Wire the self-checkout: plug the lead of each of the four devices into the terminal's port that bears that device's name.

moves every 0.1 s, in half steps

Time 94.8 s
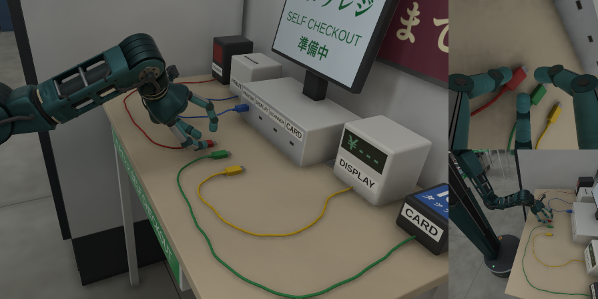C531 R493600428563575522564466431032t500476653i521512652m479512652e407571385

R507518504498500508500
R504512501
R502506500500500502500
hold
hold
R500504498t500504500i496498500m504498500
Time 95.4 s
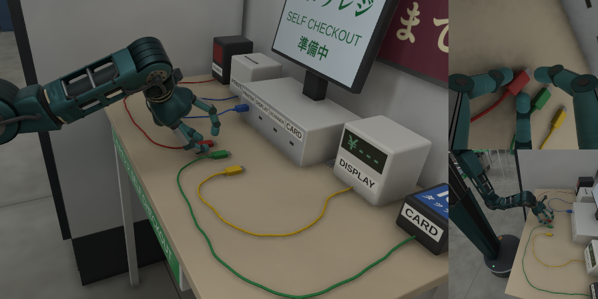C531 R494602429561576522565468431031t500477652i521512652m479512652e410571386

R500506498
Rt500504500i496498500m504498500
R500506500t500503500i496498500m504498500
Rt500512494i484491491m516491491
Rt500522488i472484480m528484480
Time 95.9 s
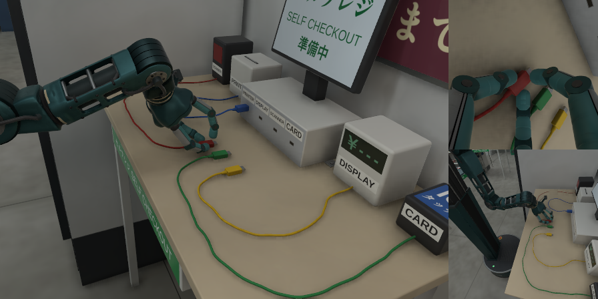C531 R494603429561576522565468431017t500483651i513508651m484509652e409571386

Rt500525485i472484477m531482476
Rt500518490i489494492m524486483
R500496498t500515493i504503506m521488487
R500492498t500509496i515509514m514492492
R500484500t500505498i517510512m509495496
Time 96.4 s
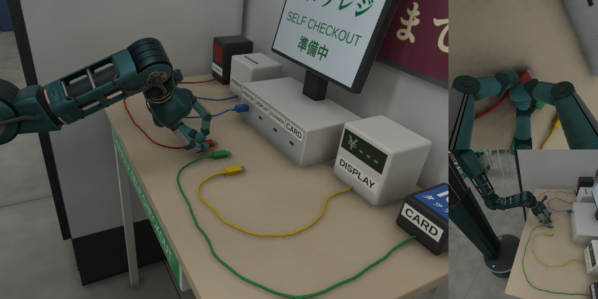C531 R494602428561577522565468431009t500484651i495497640m485509651e409571386

R500480502i509505506
R500486502t500504498i507504504m506497497
Ri504502502m506497497
hold
hold
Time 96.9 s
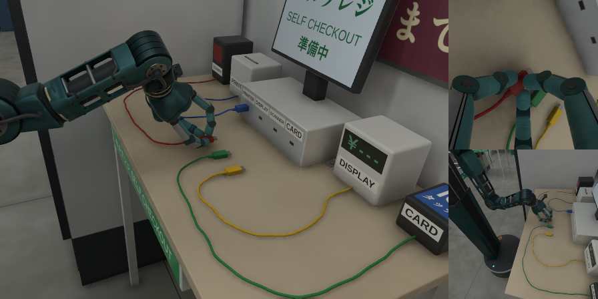C531 R494600429561576522565468431013t500483652i508505648m485509652e410570386

R510482500504498493500t500510495i495497496m513493493
R525464500507496485500t500516491i487492491m520488487
R546458496507494485500t500516491m521488487
R563464492505492489500t500516492m521488487
R574476488501492496500i497498499
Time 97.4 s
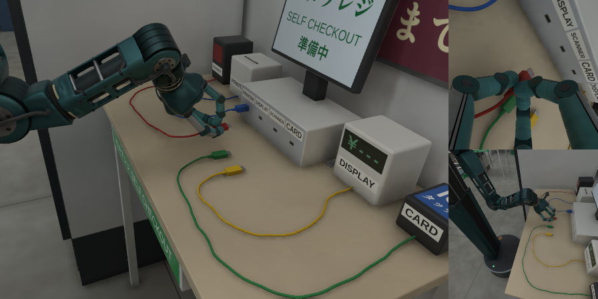C531 R503592428567569528565465433008t500484651i497498640m485509651e416569386

R580492490497492505500
R574506499493492513500t500518491i498499499m524486485
R563516504490494518500t500522487i494496495m528484480
R545518508490496518500t500525484i490494491m532481475
R531512509493496515500t500529481i488493488m535479470
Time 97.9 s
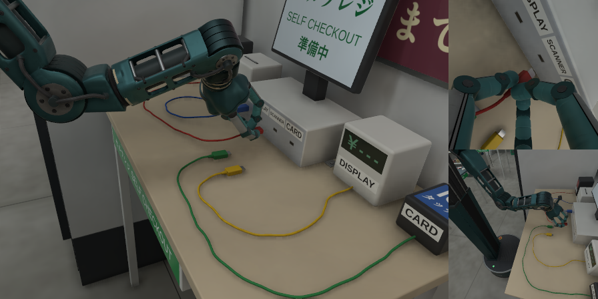C531 R521594428556578527573469439011t500485651i492495637m485508651e439560390

R513506505496498507500i494496495
Rt500522487i503502505m529483479
Rt500516491i512507512m523486485
Rt500515492i512507510m521488487
R502500502i507504505
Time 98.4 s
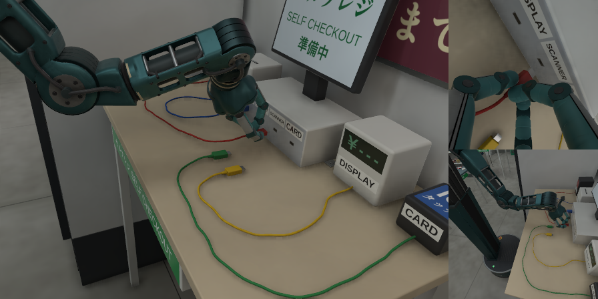C531 R523594428553580527574470440012t500484651i491495637m485509651e442558391

R509500506496498499500t500520489i500500499m525485483
R516500510494498499500t500523486i491495491m529483478
R516500510t500525484i488493488m531482476
R511500507i493496493
R507498504t500519489i506504507m526485482
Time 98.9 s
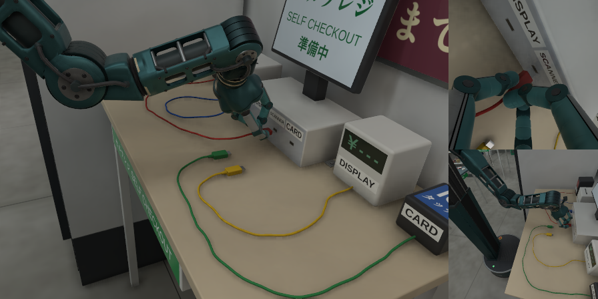C531 R526595430554581525575468442016t500485651i485491630m485509651e445555392

R505500503t500515493i514508514m521488488
R506502501i512507511m521488487
R504502499t500515492i505503504m521489487
R503498503t500520488i496498496m525486483
R503496507t500523486i489494489m529484479
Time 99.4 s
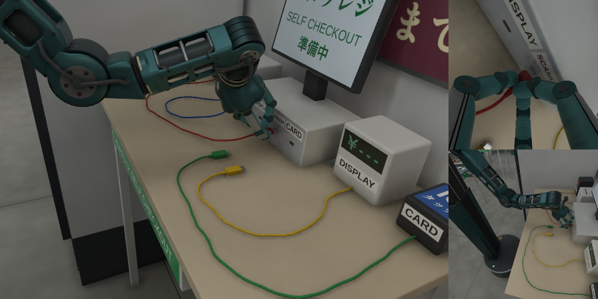C531 R527595431554581525575468442008t500484651i496497640m485509651e446555392

R505498505498500500500t500526483i486492485m533482474
R510502502495498503500t500529480i489493488m538480468
R513504505492498506500t500532477i494497496m541478463
R517502508490500508500t500533476i498499502m542477460
R519502508491500504500i501500503m542477460
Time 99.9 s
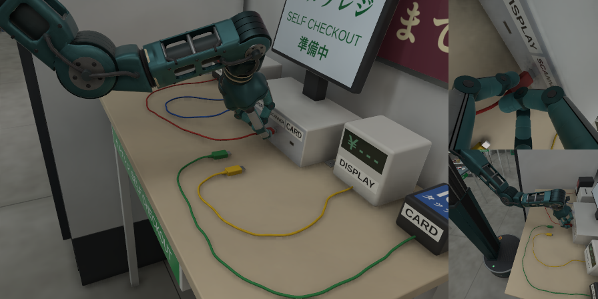C531 R528595431549584521577469444018t500486650i482489628m485509651e450551395

R521502509494500499500i500500501m542477460
R523502509i499500498m542477460
R524500510m542477460
R524500512
R524500512i500500501m541476460
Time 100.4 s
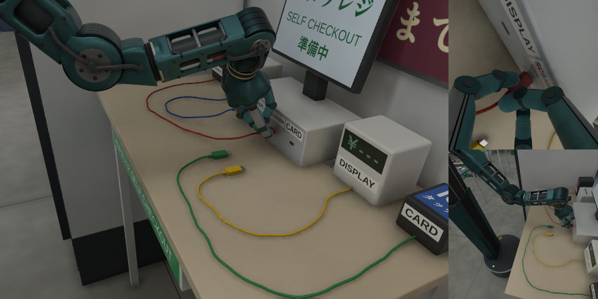C531 R528595431549586518577468445018t500485650i481489628m486508650e451549396

hold
hold
hold
R524498512503500497500
R524498512505500497500
R524502512
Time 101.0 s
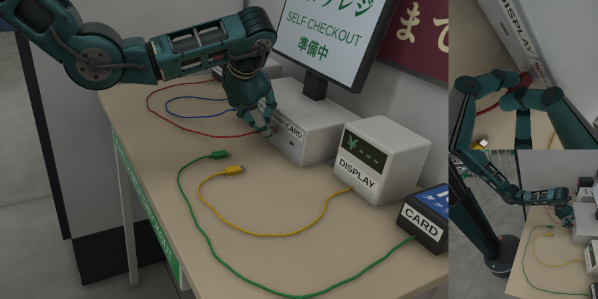C531 R528595432548586519577469445018t500485650i482489629m486508650e452549396

R524506512
R524502512
R518496510
R518500510
R518502510
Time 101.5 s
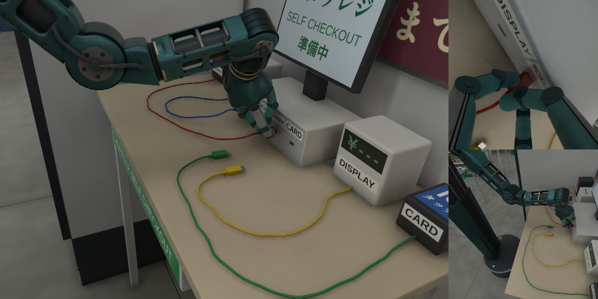C531 R529595432548586519577469444018t500485650i482489629m486508650e452549396

R518500510
R518496510
R518500510
R518502510
R518500510
